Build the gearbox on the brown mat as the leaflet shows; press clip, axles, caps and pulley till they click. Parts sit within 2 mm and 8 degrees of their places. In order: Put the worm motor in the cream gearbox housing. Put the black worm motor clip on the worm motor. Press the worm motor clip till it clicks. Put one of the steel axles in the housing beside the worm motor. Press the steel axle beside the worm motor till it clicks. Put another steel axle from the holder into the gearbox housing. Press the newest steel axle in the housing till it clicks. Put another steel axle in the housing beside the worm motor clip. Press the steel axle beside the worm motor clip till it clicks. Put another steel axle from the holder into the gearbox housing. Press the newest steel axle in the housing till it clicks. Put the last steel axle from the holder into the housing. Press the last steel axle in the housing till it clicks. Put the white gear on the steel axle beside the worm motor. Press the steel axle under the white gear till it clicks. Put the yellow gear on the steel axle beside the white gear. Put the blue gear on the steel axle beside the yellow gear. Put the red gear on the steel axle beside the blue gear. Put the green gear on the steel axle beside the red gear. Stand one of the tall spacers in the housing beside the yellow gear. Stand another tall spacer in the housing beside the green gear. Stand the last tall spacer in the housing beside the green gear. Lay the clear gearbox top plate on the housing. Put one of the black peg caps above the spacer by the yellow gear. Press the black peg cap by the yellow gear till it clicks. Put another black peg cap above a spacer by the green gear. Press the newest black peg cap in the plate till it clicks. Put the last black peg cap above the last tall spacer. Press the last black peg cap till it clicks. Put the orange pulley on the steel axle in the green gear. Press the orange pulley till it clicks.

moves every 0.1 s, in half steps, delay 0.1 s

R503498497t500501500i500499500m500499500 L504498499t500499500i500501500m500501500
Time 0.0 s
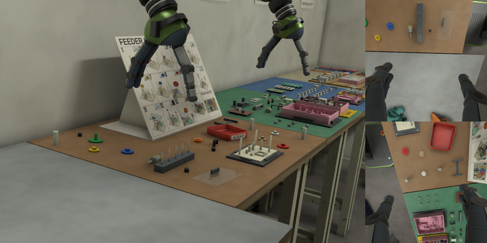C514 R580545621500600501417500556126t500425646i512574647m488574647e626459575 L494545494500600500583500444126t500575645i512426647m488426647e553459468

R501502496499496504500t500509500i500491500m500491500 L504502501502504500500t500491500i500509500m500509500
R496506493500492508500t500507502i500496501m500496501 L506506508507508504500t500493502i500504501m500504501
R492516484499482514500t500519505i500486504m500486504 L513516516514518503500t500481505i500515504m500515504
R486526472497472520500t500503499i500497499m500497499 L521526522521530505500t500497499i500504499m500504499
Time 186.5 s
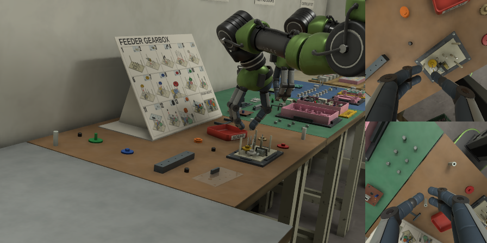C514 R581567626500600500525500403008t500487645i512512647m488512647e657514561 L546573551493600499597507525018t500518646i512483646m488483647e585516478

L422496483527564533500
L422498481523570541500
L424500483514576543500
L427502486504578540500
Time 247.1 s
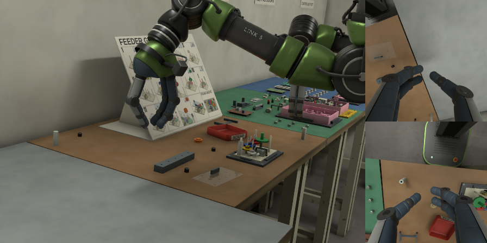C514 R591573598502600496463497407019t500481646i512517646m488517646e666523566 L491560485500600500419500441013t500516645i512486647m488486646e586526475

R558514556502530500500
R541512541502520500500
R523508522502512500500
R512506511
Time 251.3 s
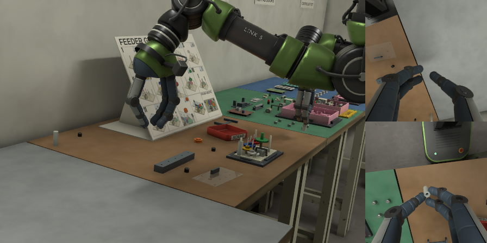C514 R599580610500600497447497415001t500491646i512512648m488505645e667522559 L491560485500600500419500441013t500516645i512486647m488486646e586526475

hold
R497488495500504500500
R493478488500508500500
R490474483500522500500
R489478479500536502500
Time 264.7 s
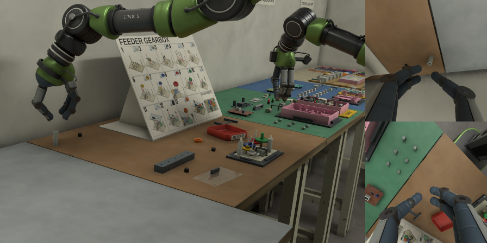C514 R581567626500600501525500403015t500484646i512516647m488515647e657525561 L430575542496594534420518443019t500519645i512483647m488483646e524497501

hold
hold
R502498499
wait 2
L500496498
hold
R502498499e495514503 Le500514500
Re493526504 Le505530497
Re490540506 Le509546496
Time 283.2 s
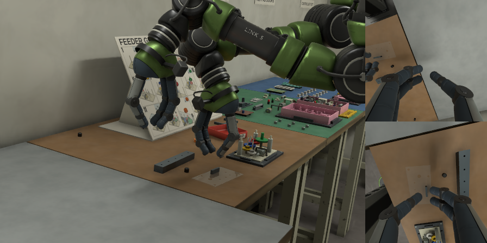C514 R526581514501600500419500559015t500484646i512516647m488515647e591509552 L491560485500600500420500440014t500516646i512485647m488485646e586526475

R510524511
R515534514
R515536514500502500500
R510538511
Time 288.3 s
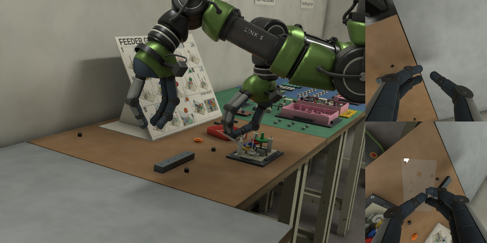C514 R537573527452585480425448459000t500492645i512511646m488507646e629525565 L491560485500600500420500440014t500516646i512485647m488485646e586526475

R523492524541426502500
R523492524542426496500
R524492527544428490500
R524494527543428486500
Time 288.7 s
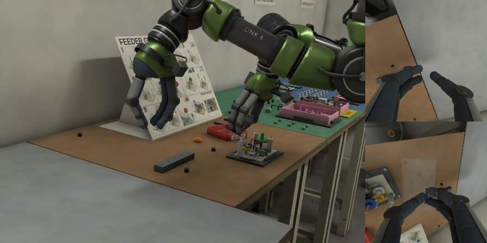C514 R541572531459589480453461421000t500492645i512511646m488507646e632525565 L491560485500600500420500440014t500516646i512485647m488485646e586526475

R526494529542430480500
R527494532540430473500
R531496534535432466500
R532496537532432461500
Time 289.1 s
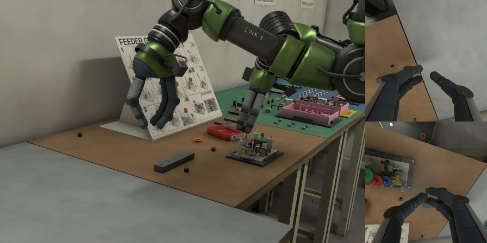C514 R545571536477597490487487402000t500492645i512511646m488507646e631525565 L491560485500600500420500440014t500516646i512485647m488485646e586526475

R533498539525430467500
R534500537516424477500
R534504537507420489500
R534506537501416496500
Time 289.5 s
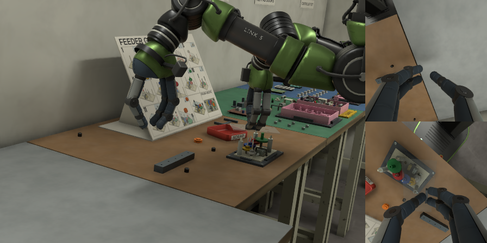C514 R550571543497600498527499404000t500492645i512511646m488507646e632525565 L490560484500600500420500440014t500516646i512485647m488485646e586526475

R533508535500416500500
R533510535500416502500
R527514532500420502500
R524516527500426502500
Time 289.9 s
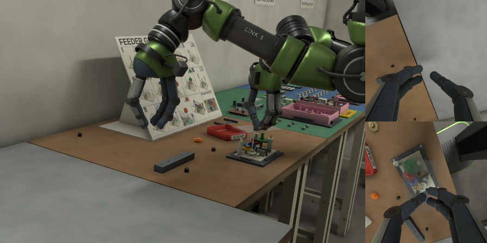C514 R556573549499600498569499428000t500492645i512511646m488507646e645526571 L491560485500600500420500440014t500516646i512485647m488485646e586526475

R519516521500440502500
R515514514500452502500
R510510509500466500500
R505508503500478500500
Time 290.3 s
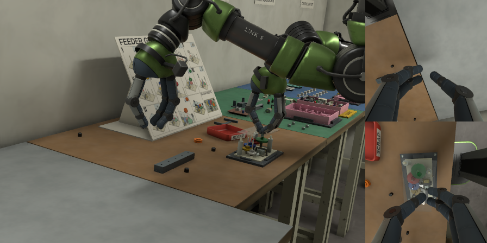C514 R559575552500600497590499456000t500492645i512511646m488507646e655525575 L491560485500600500420500440014t500516646i512485647m488485646e586526475

R503506503500488500500
hold
R504500501
hold
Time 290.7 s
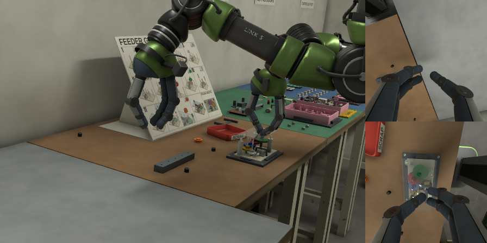C514 R559576553500600497593499463000t500492645i512511646m488507646e657525575 L491560485500600500420500440014t500516646i512485647m488485646e586526475

hold
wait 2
R502502500
hold
R502504500
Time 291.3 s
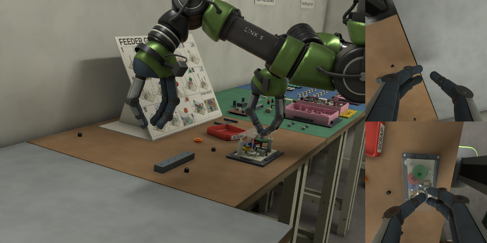C514 R559576553500600497593499463000t500492645i512511646m488507646e657525575 L491560485500600500420500440014t500516646i512485647m488485646e586526475

R502506499498498500500
R502506499
R502508499
R502508500
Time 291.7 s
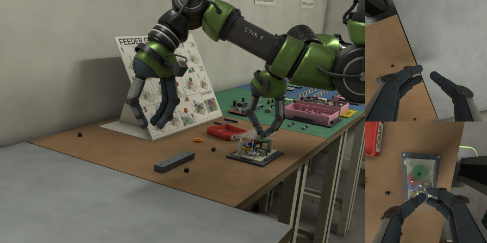C514 R559577553500600497593498463000t500492645i512511646m488507646e657525575 L491560485500600500420500440014t500516646i512485647m488485646e586526475

R502510500
R502510500
R502510500
hold
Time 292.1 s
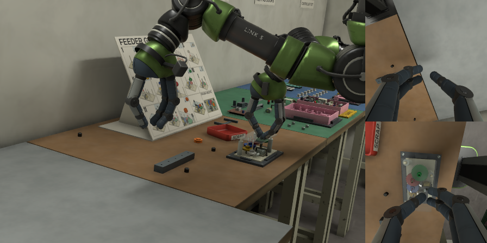C514 R559579553501600496593498464000t500492645i512511646m488507646e657525575 L491560485500600500420500440014t500516646i512485647m488485646e586526475

R502504499
hold
hold
R502500500
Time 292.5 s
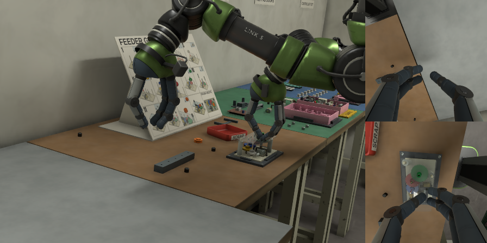C514 R559580553500600497593498464000t500492645i512511646m488507646e657525575 L491560485500600500420500440014t500516646i512485647m488485646e586526475

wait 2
Rt500504498i500496498m500495497
Rt500499500i500499500m500499500
Rt500498500i500502500m500501500
Rt500497500i500503500m500503500
Rt500497500i500503500m500503500
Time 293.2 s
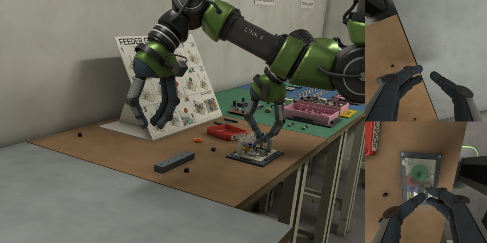C514 R559580553500600497593498464003t500490645i512513646m488509647e657525575 L491560485500600500420500440014t500516646i512485647m488485646e586526475

hold
Ri500499500
Rt500498501i500499500
R502496499t500498501
R502490499i500499500
R502480499t500498501i500499500
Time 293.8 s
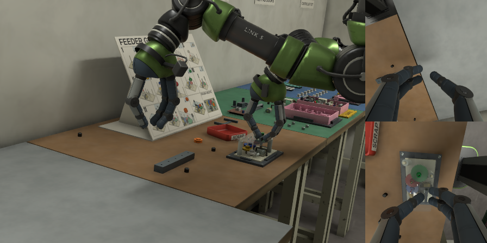C514 R559580553501600496593498464008t500488645i512514646m488511647e657525575 L491560485500600500420500440014t500516646i512485647m488485646e586526475

R502468500t500498500m500502500
R502466500i500500501m500503500
hold
Ri500501500
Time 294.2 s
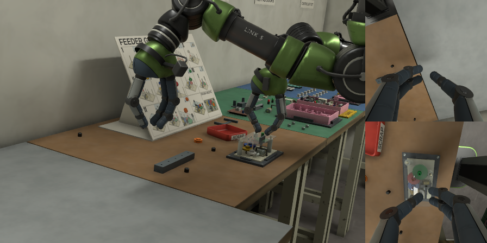C514 R559575553500600496593498464010t500486645i512513646m488513647e657525575 L491560485500600500420500440014t500516646i512485647m488485646e586526475

hold
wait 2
R502498499t500497501i500503501m500503501
Rt500482505i500517505m500517504
Rt500464505i500536505m500538505
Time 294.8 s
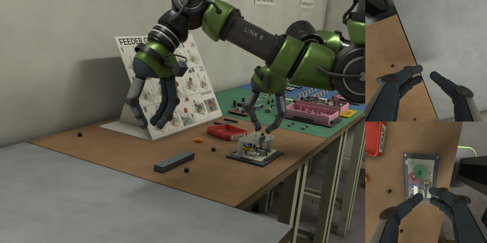C514 R559575553500600496593498464012t500485645i512514646m488514647e657525575 L491560485500600500420500440014t500516646i512485647m488485646e586526475

Rt500452501i500552500m500550500
Rt500456496i500543496m500542496
Ri500529494m500528494
Rt500486496i500513496
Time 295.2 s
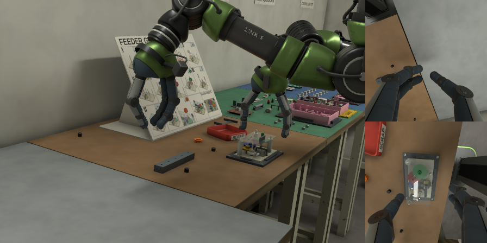C514 R559575553501600496593498464105t500439649i512561650m488561650e657525575 L491560485500600500420500440014t500516646i512485647m488485646e586526475

hold
hold
R500492500t500508500i500491500m500491500
R498486501t500512500i500488500m500488500
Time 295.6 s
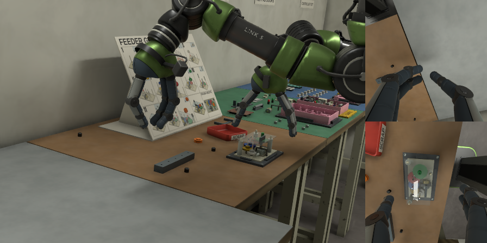C514 R559575553500600496593498464126t500425646i512574646m488574646e657525575 L491560485500600500420500440014t500516646i512485647m488485646e586526475

R491482502502504500500t500511500i500488500m500488500
R486482505502506500500t500510500i500489500m500489500
R482486506502510500500t500511500i500489500m500489500
R478490507500512500500t500511500i500489500m500489500
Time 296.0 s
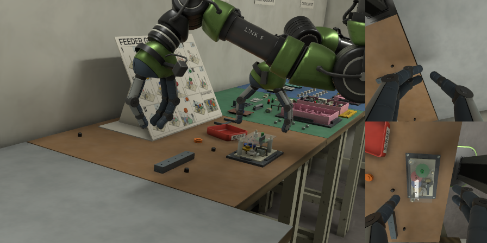C514 R557572553500600497592499462102t500439646i512558647m488558647e655525575 L491560485500600500420500440014t500516646i512485647m488485646e586526475

R476494506500514500500t500510500i500489500m500489500
R476498506500514500500t500510498i500488496m500489496
R476502506501516502500t500510495i500488492m500488492
R476504506501516502500t500511490i500487486m500487487
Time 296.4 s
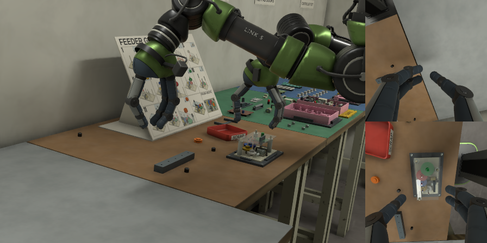C514 R553571554500600497589499455074t500453645i512543645m488544645e651526573 L491560485500600500420500440014t500516646i512485647m488485646e586526475

R478506507502516500500t500513485i500489487m500488487
R478506507502514500500t500512488i500490491m500489491
R478508507502514500500t500511493i500490497m500490496
R478510507500514502500t500511498i500489499m500490499
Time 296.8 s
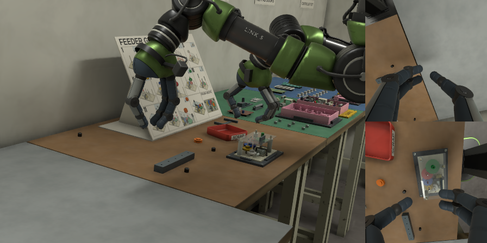C514 R549572555499600498585499447044t500468631i512529631m488529631e647526572 L491560485500600500420500440014t500516646i512485647m488485646e586526475

R478510507500514502500t500512499i500495500m500495500
R480510507502514500500t500506500i500495500m500495500
R478510507502514500500i500499500m500499500
R478512505502516500500t500502499i500497499m500497499
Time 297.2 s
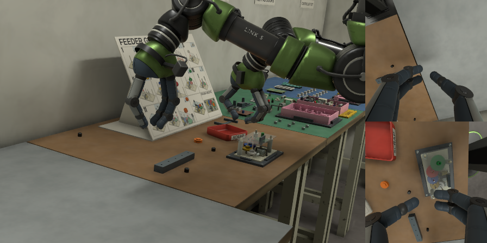C514 R545574557499600498580500440025t500479630i512521631m488521631e643526570 L491560485500600500420500440014t500516646i512485647m488485646e586526475

R480512507500516500500t500502500i500497500m500497500
R480512505500516500500t500503498i500498499m500498499
R480512507502514500500t500506497i500496498m500496498
R480514505502514500500t500500501i500499500m500499500
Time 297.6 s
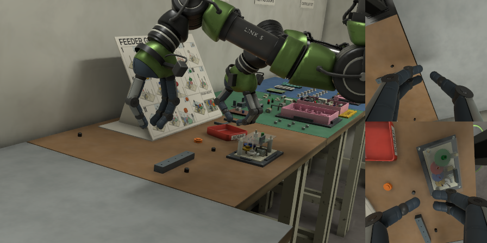C514 R541576558499600499574500433020t500481629i512518630m488519630e638526569 L491560485500600500420500440014t500516646i512485647m488485646e586526475

R480514507501514502500i500500501
R482514506500514502500t500497502
R482514506502516500500
R482514506502516500500
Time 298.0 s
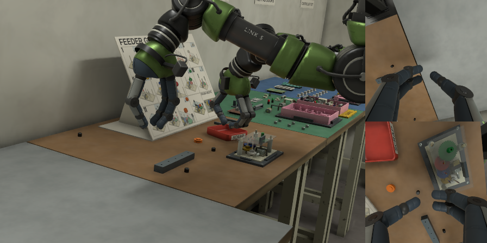C514 R537579559498600499568501427020t500481630i512518631m488518630e634526568 L491560485500600500420500440014t500516646i512485647m488485646e586526475

R482516506502516500500
R482516506500514500500
R482516506500514500500
R482516506502514500500
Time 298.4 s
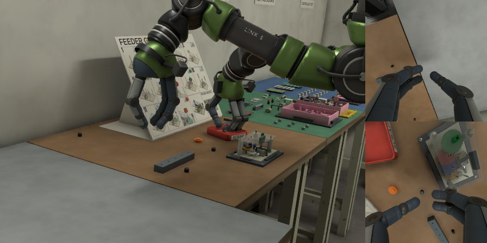C514 R534582560498600500561501421020t500481630i512518631m488518630e630525567 L491560485500600500420500440014t500516646i512485647m488485646e586526475

R484516504502514500500
R489514503502512500500
R491510502
R496508501500506500500
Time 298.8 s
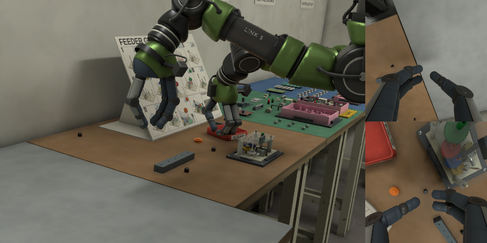C514 R531585560499600501555502417020t500481630i512518631m488518630e625524566 L491560485500600500420500440014t500516646i512485647m488485646e586526475

hold
hold
hold
R497510497
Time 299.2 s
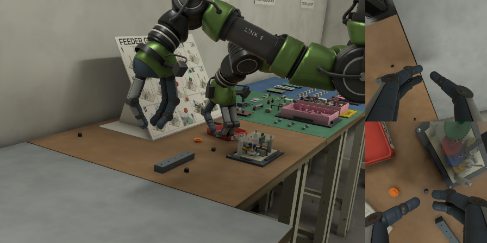C514 R530586560499600501553502415020t500481630i512518631m488518630e624524566 L491560485500600500420500440014t500516646i512485647m488485646e586526475

R491522494
R487534493
R490538491
R495538495
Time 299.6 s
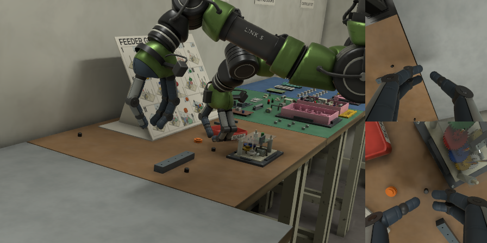C514 R529589560499600501553502415020t500481630i512518631m488518630e622524565 L491560485500600500420500440014t500516646i512485647m488485646e586526475

R499534498500500502500
R500530500
R502524500
R502516500
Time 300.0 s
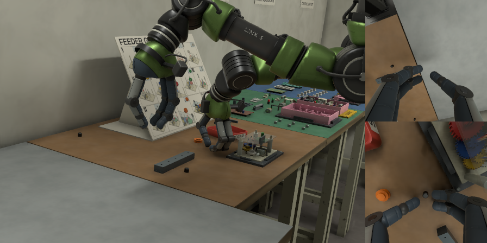C514 R528595559498600501553502416020t500481630i512518631m488518630e620523565 L491560485500600500420500440014t500516646i512485647m488485646e586526475

hold
hold
hold
Rt500504500i500495500m500495500
hold
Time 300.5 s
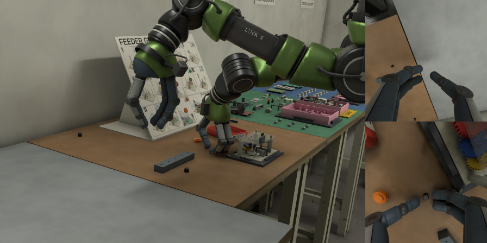C514 R528597559498600501553502415020t500481629i512518631m488518630e620523564 L491560485500600500420500440014t500516646i512485647m488485646e586526475

Rt500504500i500495500
Rt500504501i500495500m500495500
Rt500504501i500495500m500495500
Rt500504501i500495500
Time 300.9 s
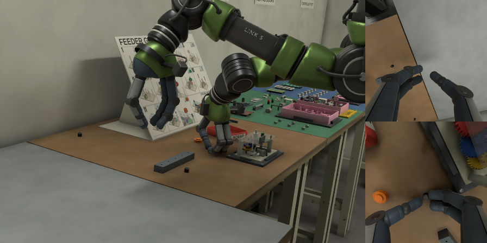C514 R528597559498600501553502416009t500486629i512512631m488512630e620523564 L491560485500600500420500440014t500516646i512485647m488485646e586526475

Rt500505500i500495500m500495500
Rt500499500i500500499m500495500
Rt500499500m500495500
Rt500501499i500498498m500501499
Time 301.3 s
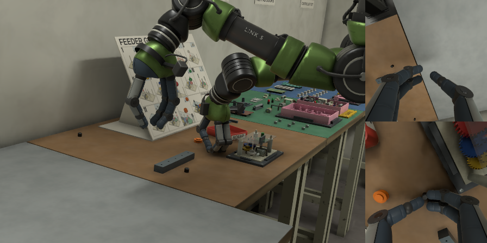C514 R528597559498600501553502416003t500488629i512510631m488506630e620523564 L491560485500600500420500440014t500516646i512485647m488485646e586526475

R504498501m500502500
R504494501i500497500
R504484501
R502474500
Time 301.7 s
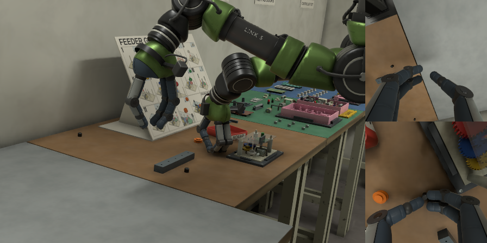C514 R528596559498600501553502416004t500488629i512510631m488507630e620523565 L491560485500600500420500440014t500516646i512485647m488485646e586526475

R502466499
R502466499
R502472499
hold
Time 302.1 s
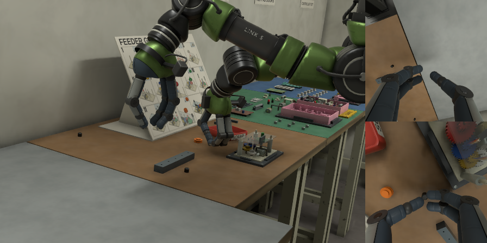C514 R528591559498600501553502416004t500488629i512509631m488507630e621523565 L491560485500600500420500440014t500516646i512485647m488485646e586526475

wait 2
R502498500
hold
R502494500
R507482498
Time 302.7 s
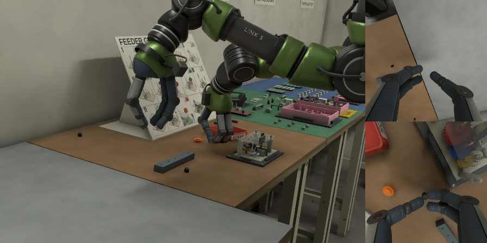C514 R528590559498600501553502416004t500488629i512509631m488507630e621524565 L491560485500600500420500440014t500516646i512485647m488485646e586526475

R515464491
R535452476
R557446463
R572458452
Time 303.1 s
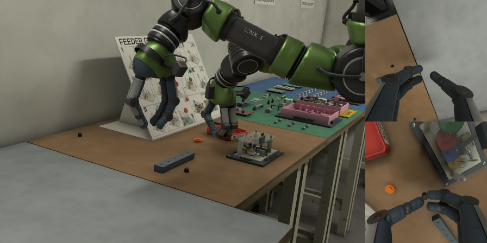C514 R531584557498600501553502415004t500488629i512509631m488507630e623524565 L491560485500600500420500440014t500516646i512485647m488485646e586526475

R574474450500500502500
R560494459
R542506473
R524508485
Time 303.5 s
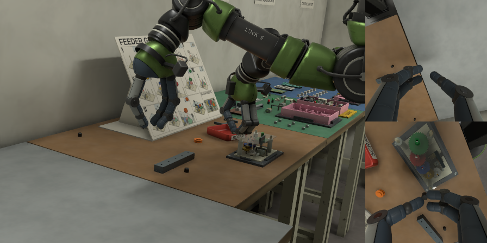C514 R542580549497600501553503416004t500488629i512509631m488507630e632525566 L491560484500600500420500440014t500516646i512485647m488485646e586526475

hold
hold
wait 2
R504502501
R504504501502500499500
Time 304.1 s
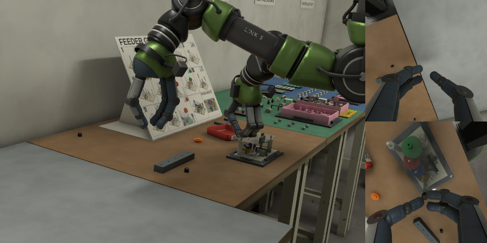C514 R544581548497600501553502415004t500488629i512509631m488507630e634526567 L491560485500600500420500440014t500516646i512485647m488485646e586526475

hold
R500504498
R499504498
R499506498
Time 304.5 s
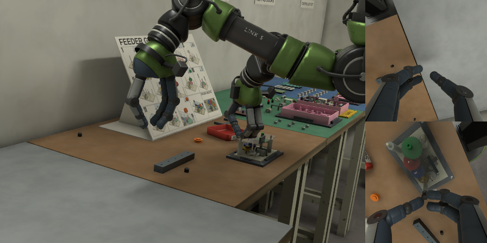C514 R544582548498600502553503415004t500488629i512509631m488507630e634526566 L491560485500600500420500440014t500516646i512485647m488485646e586526475

R500508500
R502510500
hold
Rt500501500i500498498
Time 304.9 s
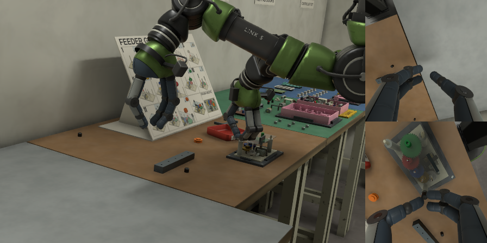C514 R544583547498600502553503416003t500488629i512509631m488507630e633526566 L491560485500600500420500440014t500516646i512485647m488485646e586526475

hold
hold
Ri500499500
Rt500500499i500500501
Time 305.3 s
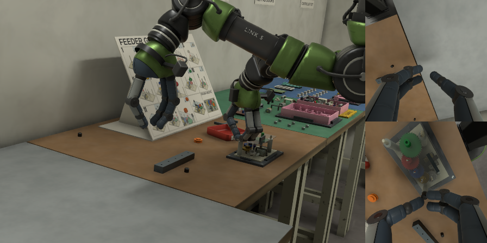C514 R544584547498600502553503416003t500488629i512509630m488507630e633526566 L491560485500600500420500440014t500516646i512485647m488485646e586526475

Rt500498500i500502501m500502500
Rt500497500i500503500m500503500
Rt500495501i500504500m500505500
R502500500t500496500i500504500
